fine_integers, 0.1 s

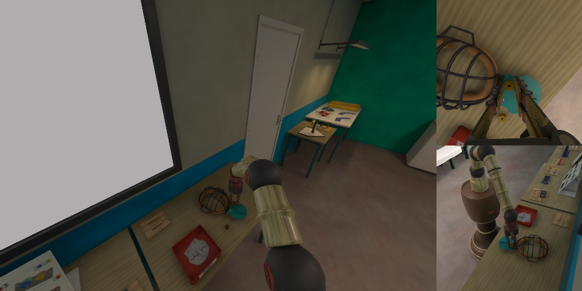R 685 -100 918, 0 0 -100, -40 -92 0, 24. Base. Camera 68 169 1770, 83 -21 -52, -24 -97 0
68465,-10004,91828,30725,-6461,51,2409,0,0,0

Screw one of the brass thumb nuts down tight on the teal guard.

68478,-10200,91862,30720,-6460,21,2048,3,3,0
